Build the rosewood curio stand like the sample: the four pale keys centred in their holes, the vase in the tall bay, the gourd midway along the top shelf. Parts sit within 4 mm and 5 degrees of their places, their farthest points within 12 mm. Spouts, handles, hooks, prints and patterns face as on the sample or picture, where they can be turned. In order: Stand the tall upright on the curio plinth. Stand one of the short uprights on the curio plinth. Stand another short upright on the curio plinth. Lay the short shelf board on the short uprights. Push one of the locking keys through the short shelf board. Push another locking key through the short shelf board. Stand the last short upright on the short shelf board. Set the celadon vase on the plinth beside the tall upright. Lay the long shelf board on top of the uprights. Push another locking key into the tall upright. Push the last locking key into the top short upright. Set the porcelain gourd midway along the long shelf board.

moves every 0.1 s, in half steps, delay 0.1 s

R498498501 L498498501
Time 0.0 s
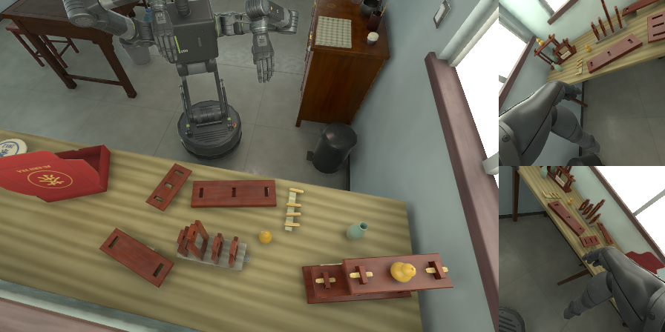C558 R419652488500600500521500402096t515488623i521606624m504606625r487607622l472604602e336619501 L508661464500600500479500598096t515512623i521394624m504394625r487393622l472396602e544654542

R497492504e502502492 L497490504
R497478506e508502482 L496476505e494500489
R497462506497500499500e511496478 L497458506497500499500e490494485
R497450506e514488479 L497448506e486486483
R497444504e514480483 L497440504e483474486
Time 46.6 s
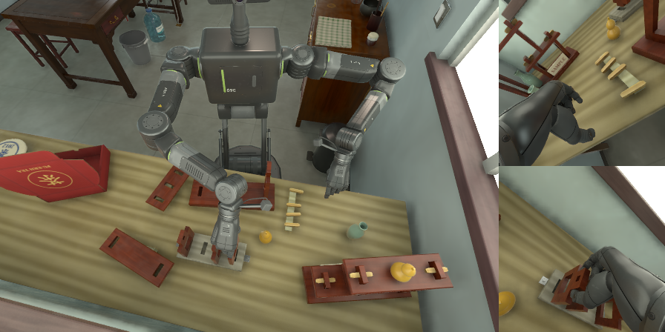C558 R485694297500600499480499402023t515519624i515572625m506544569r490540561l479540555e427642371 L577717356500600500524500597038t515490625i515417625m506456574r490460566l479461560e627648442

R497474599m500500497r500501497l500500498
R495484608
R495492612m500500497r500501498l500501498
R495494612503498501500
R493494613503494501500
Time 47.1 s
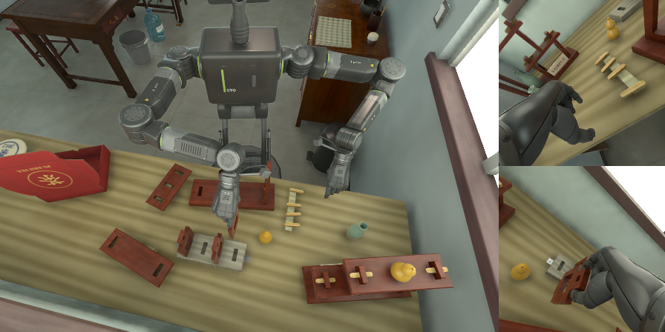C558 R485688320500600499480499402023t515520624i515572625m506544565r490541557l479540552e415638373 L577717356500600500524500597038t515490625i515417625m506456574r490460566l479461560e627648442

R490496610503492501500m500501499r500501499l500501499
R484500609500488500500
R483504607502486499500
R484514591502486499500
R486528571503490501500
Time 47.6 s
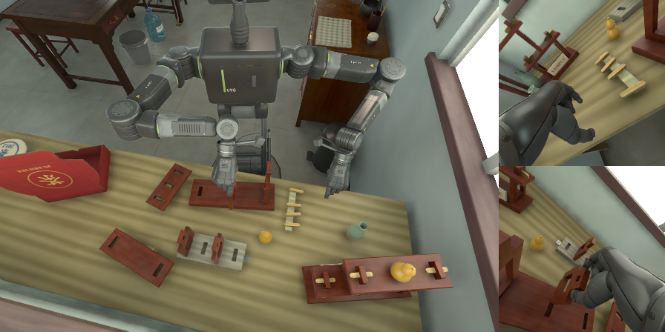C558 R483688347500600499488499401024t515520624i515572625m506545563r490542556l478541551e406636376 L577717356500600500524500597038t515490625i515417625m506456574r490460566l479461560e627648442

R492536543501494502500
R496536523
R498524508502498499500
hold
hold
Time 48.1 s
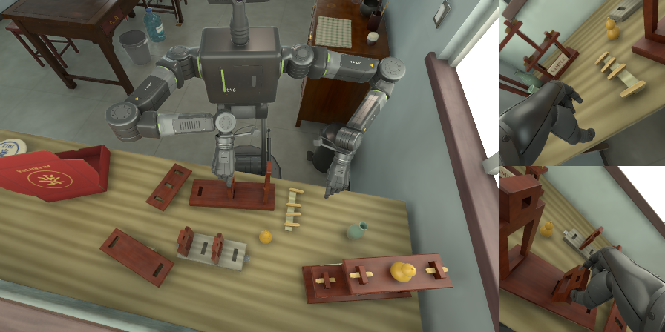C558 R481695357500600500493500400024t515520624i515572625m506545563r490542556l478541550e404640377 L577717356500600500524500597038t515490625i515417625m506456574r490460566l479461560e627648442

hold
Lt500497500i500504500
R499502498 Lt500491500i500510500
R499506498500498500500 Lt500489500i500512500
R500508500 Lt500489500i500512500
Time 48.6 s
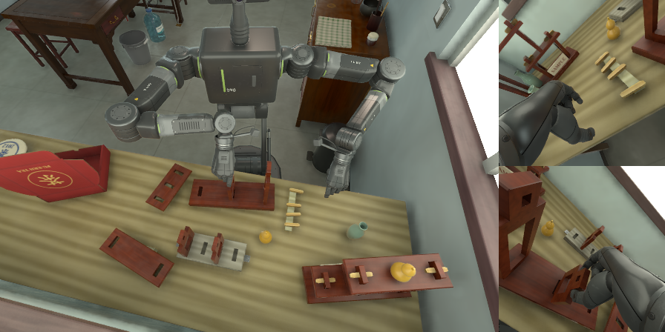C558 R481696357500600500493500400024t515520624i515572625m506545563r490542556l478541550e403641377 L577717356500600500524500597033t515487625i515421625m506456574r490460566l479461560e627648442

R498508501 Lt500490500i500505500
R498508501 Lt500492500i500505500
R498508501 Lt500496500i500504500
R498508501 Li500502500
R498508501 Lt500494498i501507498m500500499r500500499l500500499
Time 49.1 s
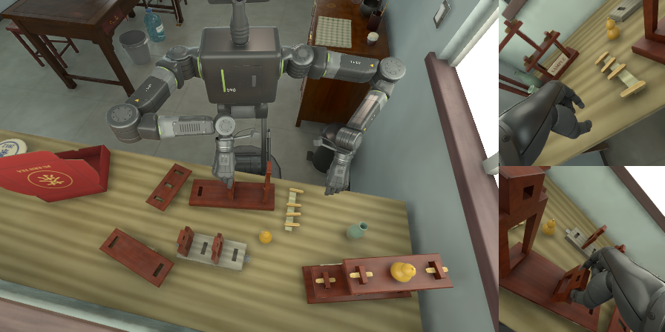C558 R481698356500600500494500400024t515520624i515572625m506545563r490542556l478541550e403642377 L577717356500600500524500597014t515473625i515432625m506457574r490460566l479461560e627648442

R498508501 Lt500499500i500501500m500500501r500499500
R498508501 Lt500495499i500505499m500500499
R498510501 Lt501493498i501507498m500500497r500499498l500499498
R497512499 Lt500502500i500499500m500500501r500500501l500500501
R496514500 Lm500500502l500500501
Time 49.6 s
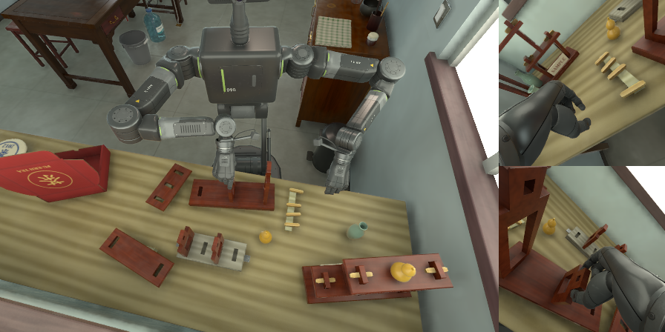C558 R481700356500600500494500400024t515520624i515572625m506545563r490542556l478541550e403643377 L577717357500600500524500597005t515468624i516438624m506457573r490459565l479461559e627648442

R496514502 Lm500500502
R496516502
R496516502
hold
R496508502t500514498r499501500
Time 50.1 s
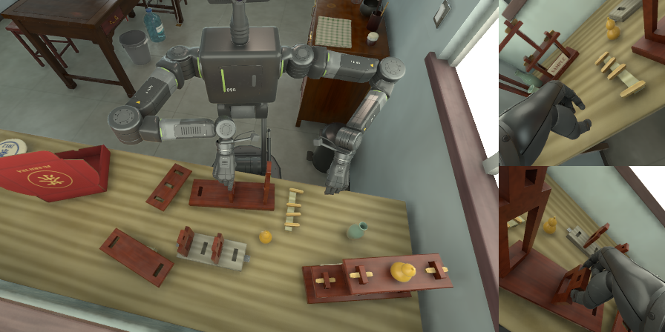C558 R481702356500600500494500400024t515519624i515572625m506545563r490542556l478541550e403644377 L577717357500600500524500597011t515472624i515435625m506457574r490460566l479461560e627648442

R496506502
R496502502
R496498502
R496496502
R496496502
hold
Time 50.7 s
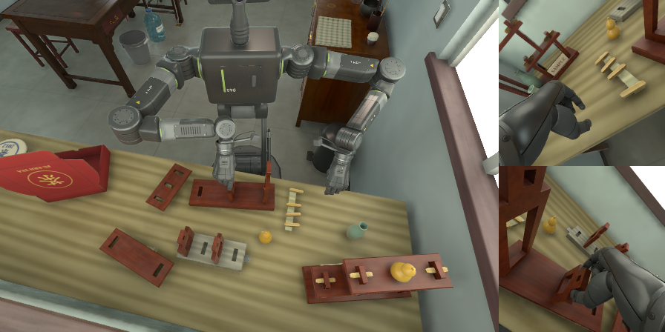C558 R481701356500600500494500400024t515519624i515572625m506545563r489543556l478541550e403644377 L577717356500600500524500597011t515472624i515435625m506457574r490460566l479461560e627648442

hold
Rt500509499i502491499
Rt500502500i500498500
Rt500499500i500501500
Rt500499500i500501500
Rt500498500i500502500
Rt500497500i500502500
Rt500493500i500507500m500499503r500499502l500499501
Rt500493500i500508500m500499506r501497503l500499503
Rr500499505l501498506
Rt500498500m500500506r500499503l501498506
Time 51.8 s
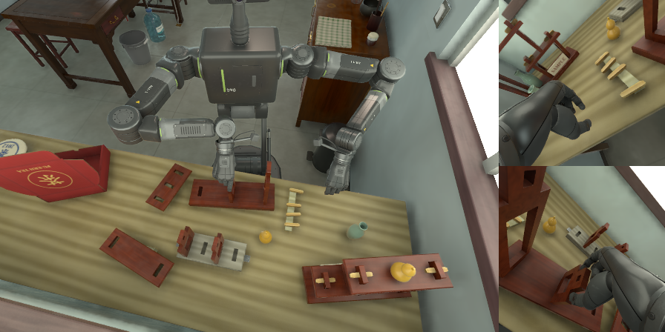C558 R481701356500600500494500400035t515512625i515580625m506544565r490542557l478541552e403644377 L577717356500600500524500597011t515472624i515435625m506457574r490460566l479461560e627648442

Rm500500506r500500502l501500502
Rr500501504l500500502
R498492501r500501504
R498474501m500500501
R498452496r500500502l501500502
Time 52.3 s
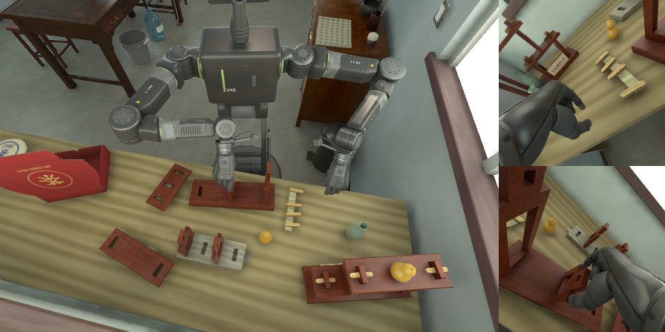C558 R481701356500600500494500400038t515510625i515583625m506544573r490542563l478539557e403644377 L577717356500600500524500597011t515472624i515435625m506457574r490460566l479461560e627648442

R496432480r500499501
R490428457500502500500
R486444428500506500500l500500501
R481466406500508500500r500499501
R478484393500508500500
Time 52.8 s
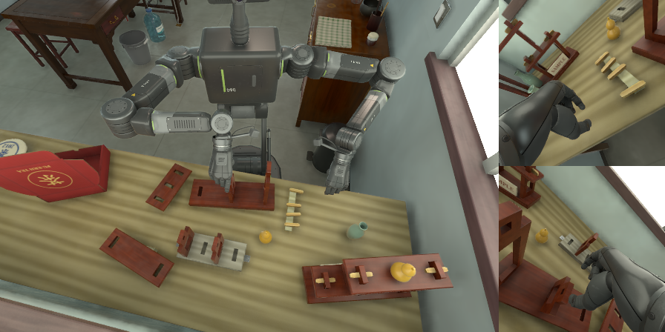C558 R480687348500600500493500400038t515510625i515583625m506543574r490541565l479539559e402636378 L577717357500600500524500597011t515472624i515435625m506457574r490460566l479461560e627648442

R479490391497508499500
R480494392497508499500
R480496392498508501500
R480498392498508501500
R480504392497508499500
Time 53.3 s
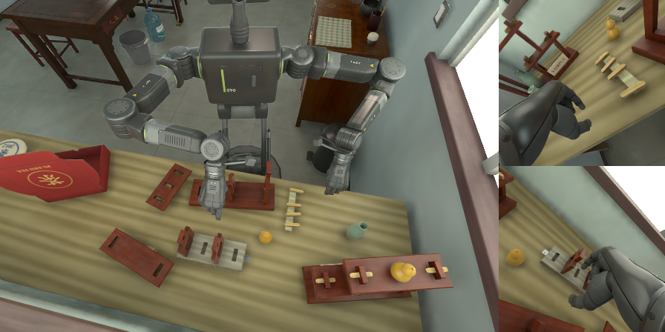C558 R475685322500600500486500401038t515510625i515583625m506543574r490540566l478539560e405636376 L577717356500600500524500597011t515472624i515435625m506457574r490460566l479461560e627648442

R480518397497508499500
R482536409498508501500
R486560441
R495572473
R497564495
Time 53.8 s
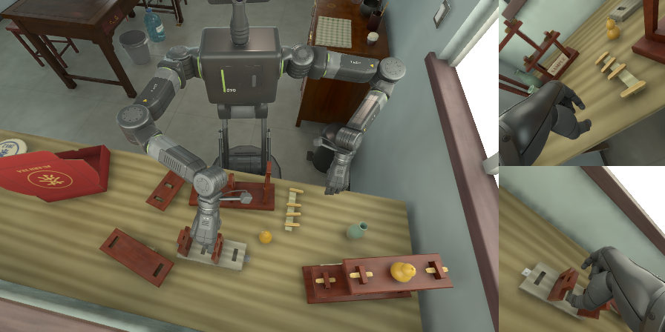C558 R471691299499600500480500402038t515510625i515583625m506543574r490540566l478539560e414640373 L577717356500600500524500597011t515472624i515435625m506457574r490460566l479461560e627648442

R498542501
R498520501
hold
hold
hold
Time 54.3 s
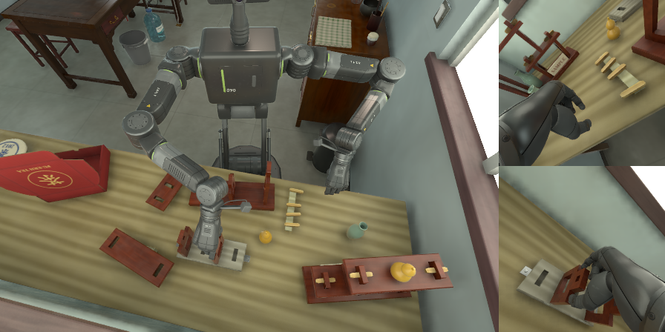C558 R471701297499600500480500402038t515510625i515583625m506543574r490540566l478539560e415645373 L577717356500600500524500597011t515472624i515435625m506457574r490460566l479461560e627648442

hold
hold
R499496503
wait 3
Rt500503500i500496500
Rt500504500i500495500
Rt500504500
Rt500504500i500495500
Rt500504500i500495500
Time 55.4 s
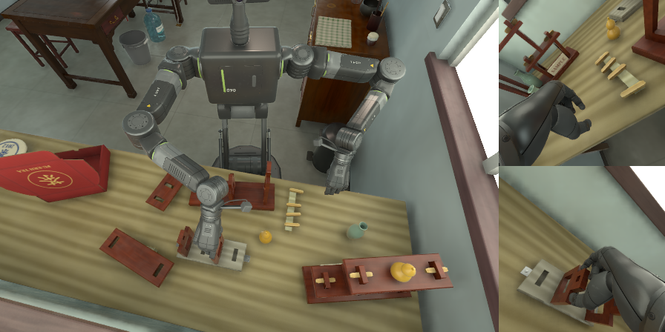C558 R471701297499600500480499402033t515513625i515579625m506543574r490540566l478539560e415645373 L577717356500600500524500597011t515472624i515435625m506457574r490460566l479461560e627648442

Ri500495500
Rt500504500i500495500
Rt500504500i500495500
Rt500505500i500499500
Rt501503499i501496499
Rt501508498i502490498m500500498r500500498l500500498
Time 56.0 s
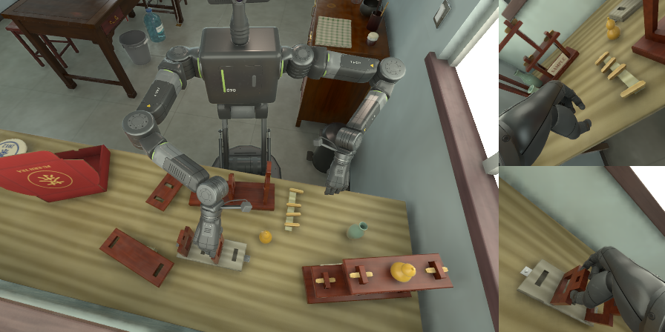C558 R471701297499600500480499402025t515519625i515574626m506543574r490540566l478539560e415645373 L577717356500600500524500597011t515472624i515435625m506457574r490460566l479461560e627648442

Rt501513497i502484496m500500497r500500497l501500497
R499494503t501514498m500500497
R497478504t500515497i501486497m500500497r500500497l501501497
R495460507m500500497r500500497
R489448522t501515497m500500497l501500498
R481448545501498497500m500500497r500500497l500500498
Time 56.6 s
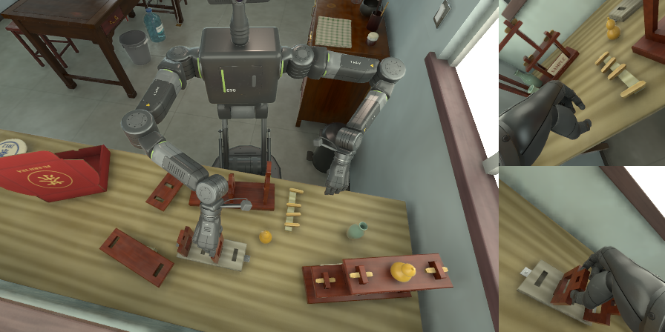C558 R471698298499600499480499402024t515519624i515572625m506544569r490540562l479540556e414643373 L577717356500600500524500597011t515472624i515435625m506457574r490460566l479461560e627648442

R470456571500496500500
R461470592500494500500t501514498m500500497r500501497l500500498
R458482603500494500500
R457490605502494499500m500500497r500501498l500501498
R457494605502492499500
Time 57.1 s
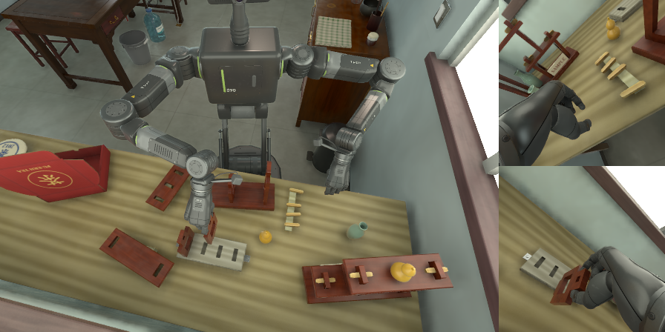C558 R464689315500600499483499401024t515519624i515572625m507544565r490541558l479540553e399638379 L577717356500600500524500597011t515472624i515435625m506457574r490460566l479461560e627648442

R458496607503492501500
R456496608501492502500m500501499r500501499l500501499
R456498608502494499500
R457504605502494499500
R461510599503494501500m500501500r499501499
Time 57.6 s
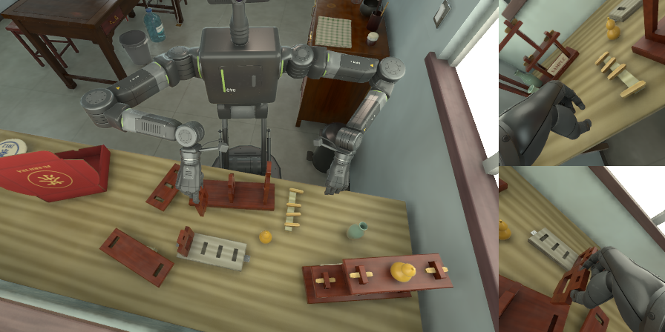C558 R455688338499600499489499401024t515519624i515572625m507544563r490541557l478541551e381638391 L577717356500600500524500597011t515472624i515435625m506457574r490460566l479461560e627648442

R466520584503494501500
R474528562
R485534535
R492530515
hold
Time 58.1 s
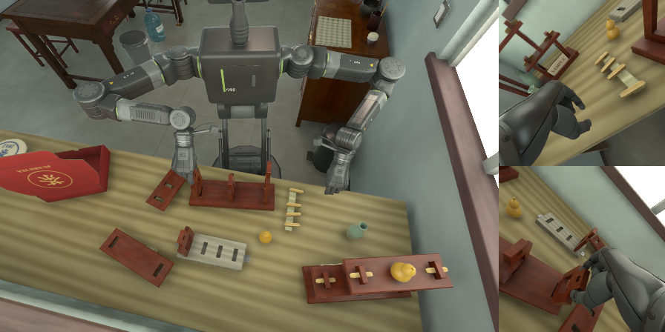C558 R447693358500600499492499400024t515519624i515572625m506545563r490542556l478542551e371641400 L576717357500600500524500597011t515472624i515435625m506457574r490460566l479461560e627648442

R498504501
hold
hold
hold
R500498500
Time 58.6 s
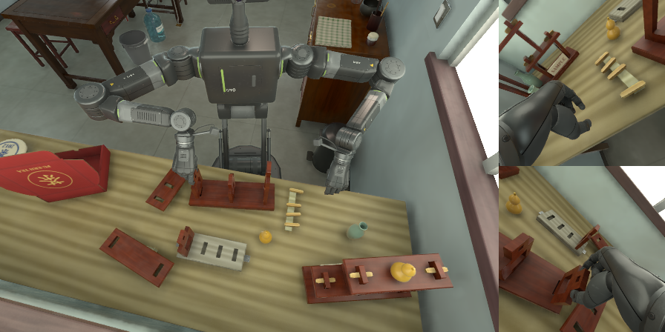C558 R447696359500600500492500400024t515519624i515572625m506545563r490542556l478542551e371642401 L576717357500600500524500597011t515472624i515435625m506457574r490460566l479461560e627648442

hold
R499500498
hold
hold
hold
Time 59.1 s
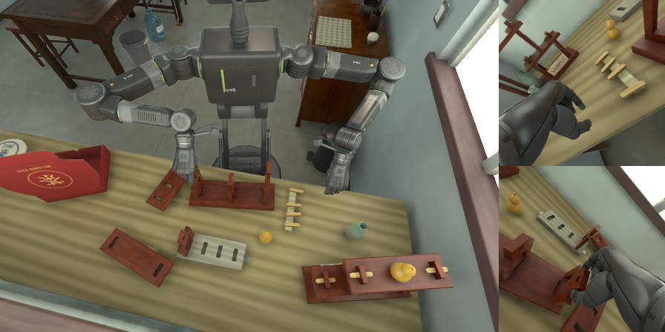C558 R447696359500600500492500400024t515519624i515572625m506545563r490542556l478542551e371642401 L576717357500600500524500597011t515472624i515435625m506457574r490460566l479461560e627648442

hold
R500500500500498500500
R499504498
hold
R497506499500498500500
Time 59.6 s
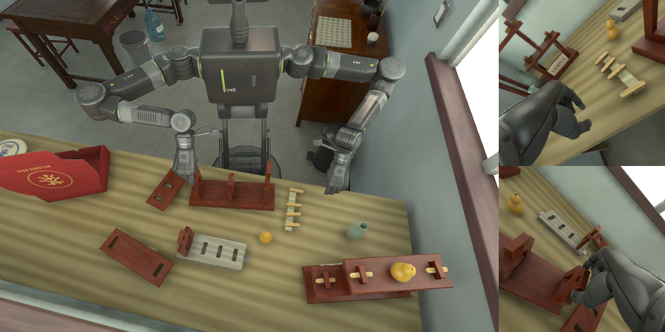C558 R447696358500600500493500400024t515519624i515572625m506545563r490542556l478542551e371642401 L576717357500600500524500597011t515472624i515435625m506457574r490460566l479461560e627648442

R498506501
R498508501
R498508501
R500508500
R498508501
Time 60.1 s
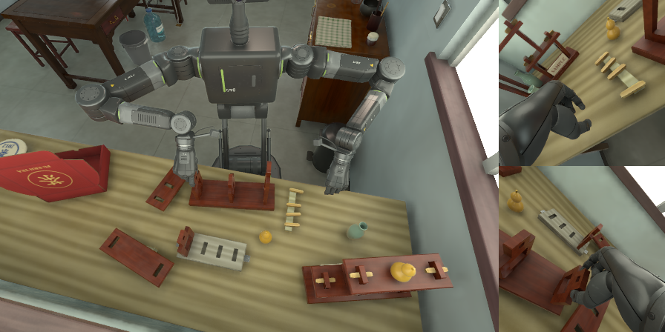C558 R447698358500600500494500400024t515519624i515572625m506545563r490542556l478542551e371643401 L576717357500600500524500597011t515472624i515435625m506457574r490460566l479461560e627648442

R498508501
R497510499
R497510499
R498512501
R498512501
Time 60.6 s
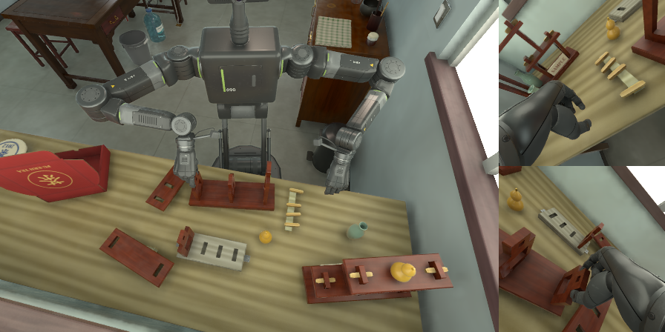C558 R447700358500600500494500400024t515519624i515572625m506545563r490542556l478542551e371644401 L577717357500600500524500597011t515472624i515435625m506457574r490460566l479461560e627648442

R498514501
R498514501
hold
hold
R497502499
R497498499
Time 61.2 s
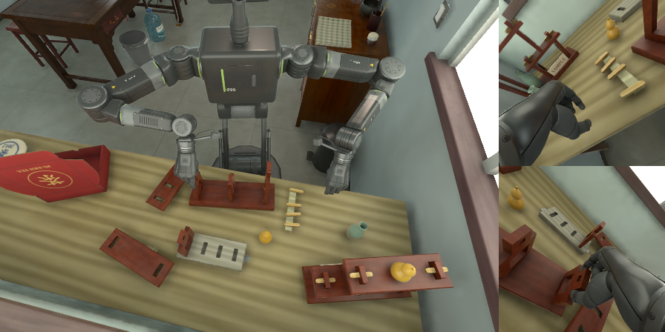C558 R447702358500600500494500400024t515519624i515572625m506545563r490542556l478542551e371645401 L577717357500600500524500597011t515472624i515435625m506457574r490460566l479461560e627648442

R498494501
R498492501
hold
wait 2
Rt500510498i501491498
Rt500502500i500498500
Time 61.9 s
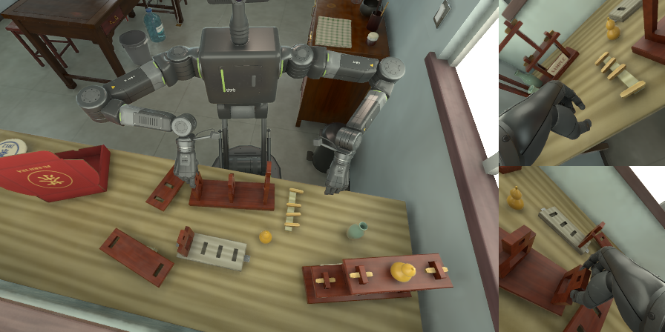C558 R447701358500600500494500400025t515519624i515572625m506545563r490542556l478542551e371645401 L576717356500600500524500597011t515472624i515435625m506457574r490460566l479461560e627648442

Rt500499500i500501500
Rt500499500i500501500
Rt500498500i500502500
Rt500498500i500502500
Rt500494500i500507500m500499503r500499502l500499501
Rt500489500i500512500m500499506r501497503l501497503
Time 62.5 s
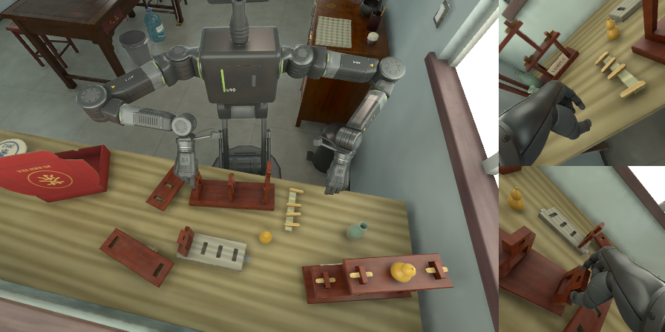C558 R447701358500600500494500400029t515516625i514575625m506545563r490542556l478542551e371645401 L577717357500600500524500597011t515472624i515435625m506457574r490460566l479461560e627648442

Rt500485500i500516500r500498506l501498505
Rt500483500i500518500m500500506r500499504l501499503
Rt501483499i501515500m500500505r500500503l500500502
Rt501487498i501511499m500499505r500500502l500500502
Rt500493499i500507499r500500502
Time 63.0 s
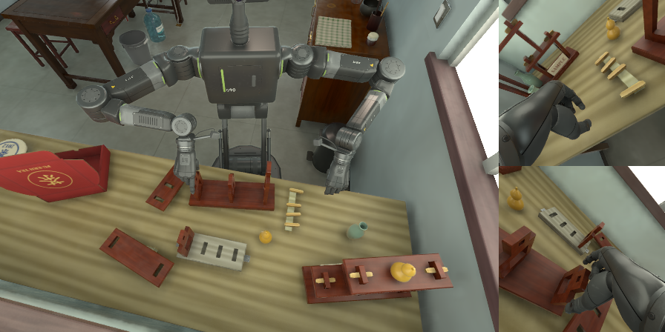C558 R447701358500600500494500400064t515493624i515599625m506544572r490540562l478539555e371645401 L576717357500600500524500597011t515472624i515435625m506457574r490460566l479461560e627648442

Ri500504499r500500502
Rr500500502l501500502
Rr500500502
R498492501r500500502
R498472501l500500501
R496450502498504501500l500500501e502470499
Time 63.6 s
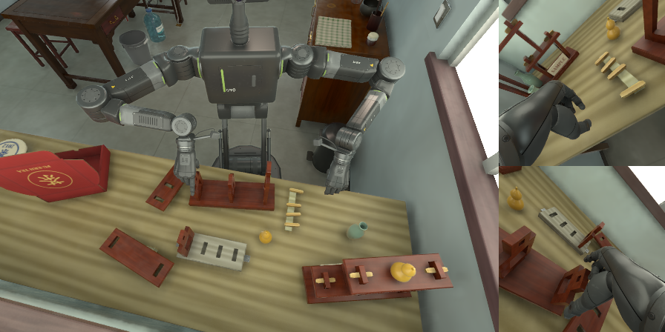C558 R447700358500600500494500400070t515489623i515604624m506543574r490540565l479539559e371645401 L576717357500600500524500597011t515472624i515435625m506457574r490460566l479461560e627648442

R491438505498514501500
R485442510500524500500
R480462513502534499500
R477482517500538500500
R475498516500540500500
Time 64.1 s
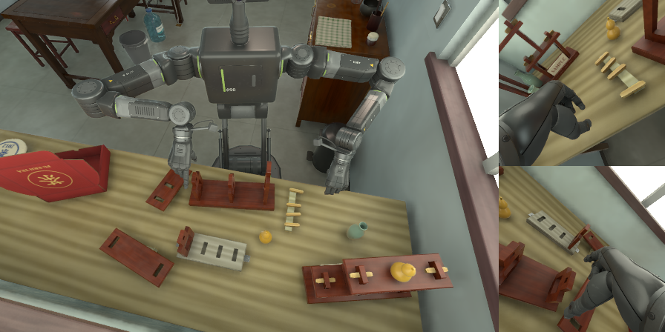C558 R445688360500600500480500402070t515489623i515604624m506543574r490540566l479539559e372638400 L577717357500600500524500597011t515472624i515435625m506457574r490460566l479461560e627648442

R475502516500540500500
R476506515500542500500
R477508517500542500500e515488485
R476512515500542500500e514468488
R475512513500540500500e511458492
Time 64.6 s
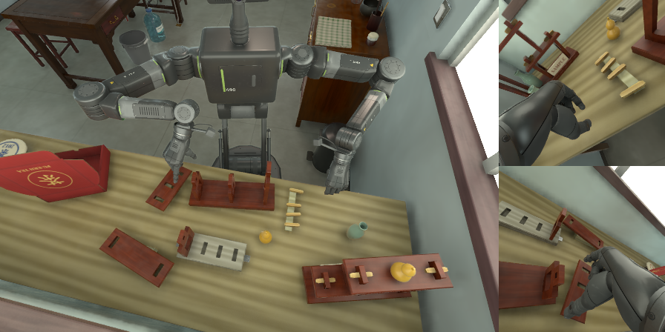C558 R439689364500600499447499415070t515489623i515604624m506543574r490540566l479539559e374638398 L576717357500600500524500597011t515472624i515435625m506457574r490460566l479461560e627648442

R474512512500540500500e515462490
R474512512500540500500e516462491 Le500500500
R475512509500540500500e519458492
R476514506500542500500e520460491
R475514504500542500500e519464492 Le502494499
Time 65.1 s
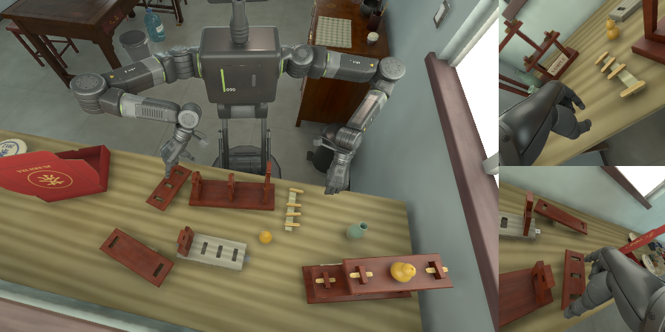C558 R433693367500600499422499438070t515489623i515604624m506543574r490540566l479539559e378628396 L576717357500600500524500597011t515472624i515435625m506457574r490460566l479461560e627648442

R474516503500542500500e512480493
R476516502502540499500e508496493
R475520500502540499500e508498493
R476520497500540500500e508492493
R475520496500540500500e512496493
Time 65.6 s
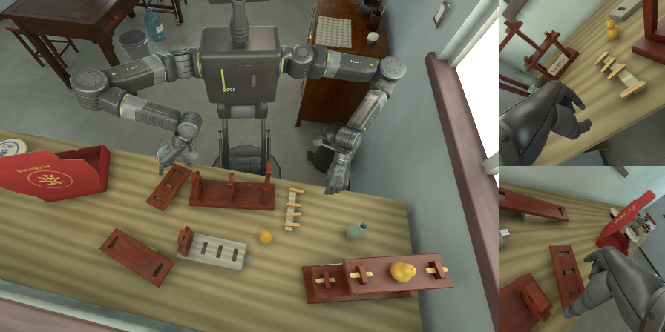C558 R428697367500600500405500469070t515489623i515604624m506543574r490540566l479539559e381624394 L576717357500600500524500597011t515472624i515435625m506457574r490460566l479461560e627647441

R477520495500540500500e503510494
R476522493500542500500e497516495
R476522493500542500500
R475526491500540500500
R475528491500540500500
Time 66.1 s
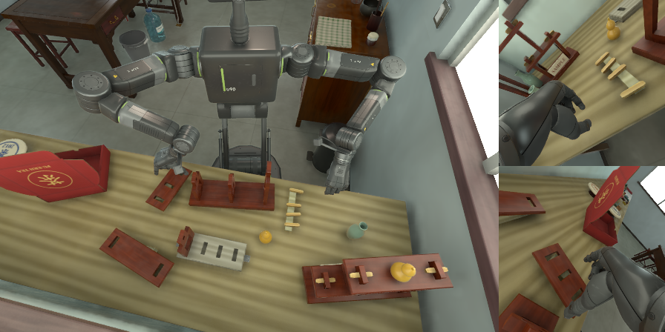C558 R422702365500600499400500503070t515489623i515604624m506543574r490540566l479539559e382625393 L576716356500600500524500597011t515472624i515435625m506457574r490460566l479461560e627647441

R475530491500540500500
R476536493500540500500
R477542492500538500500
R483546493499528498500
R489542497499518498500
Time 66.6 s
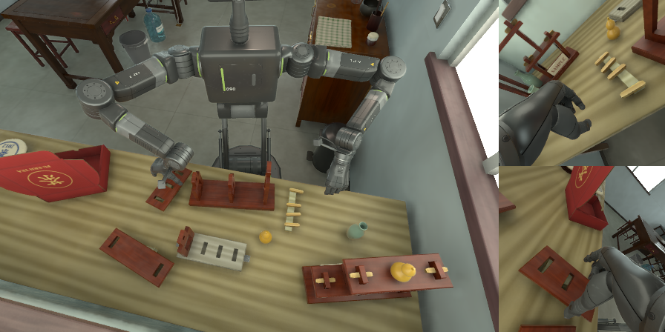C558 R416711363499600500407500537070t515489623i515604624m506543574r490540566l479539559e381631391 L576717356500600500524500597011t515472624i515435625m506457574r490460566l479461560e627647441

R496526500
hold
hold
R498498501
hold
R498508501
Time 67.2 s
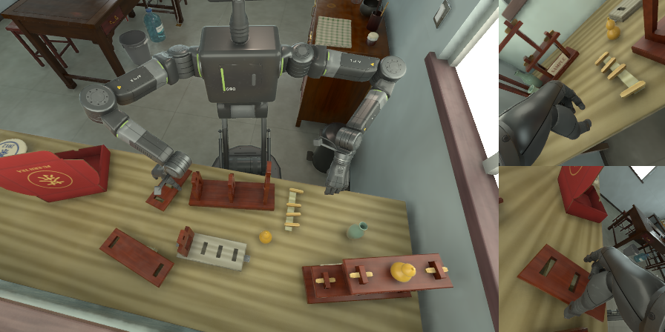C558 R415717363500600499410500544070t515489623i515604624m506543574r490540566l479539559e382635391 L577717356500600500524500597011t515472624i515435625m506457574r490460566l479461560e627647441

R499524503501502502500
R499532503
R499530503
R498518501
R499508503
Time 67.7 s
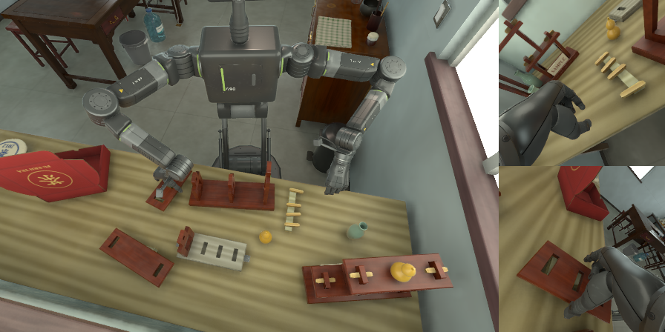C558 R415721363499600500411499545070t515489623i515604624m506543574r490540566l479539559e383638389 L576717356500600500524500597011t515472624i515435625m506457574r490460566l479461560e627647441

hold
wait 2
Rt500507501i500496501
Rt500509501i500495501
Ri500495501
Rt500505500i500494500
